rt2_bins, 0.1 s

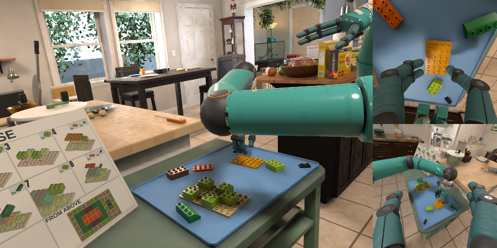R 390 19 1173, 36 86 -37, 93 -31 18, 126, tips 0 -75 146, 12 74 147, -12 74 147. L 536 172 867, 0 1 -100, 27 -96 -1, 44, tips 0 31 145, 12 -30 146, -12 -30 147. Base. Camera -44 749 1182, 82 -50 -27, -54 -83 -10

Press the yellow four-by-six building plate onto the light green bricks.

0 128 128 128 128 128 128 0 128 128 128 128 128 128 128 128 128 128 128 126 128 128 128 165 128 128 128 128 128 128 128 128 128 128 128 128
